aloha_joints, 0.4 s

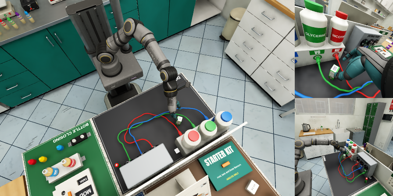R joints 107 -46 112 85 23 38 67, 595 206 121, 29 30 -91, 71 -71 0, 29, tips 13 11 104, 13 68 105, 6 37 62. Torso joints 534. Base. Camera 814 -18 899, -43 14 -89, 43 90 -6
[1.870, -0.806, 1.959, 1.478, 0.396, 0.660, 1.175, 0.36, 0.013, 0.011, 0.104, 0.013, 0.068, 0.105, 0.006, 0.037, 0.062, 0.534, 0.000, 0.000, 0.000]

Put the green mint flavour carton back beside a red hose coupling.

[1.388, -0.604, 1.584, 1.792, 0.246, 0.691, 1.199, 0.36, 0.012, 0.011, 0.104, 0.013, 0.068, 0.105, 0.006, 0.037, 0.062, 0.534, 0.000, 0.000, 0.000]
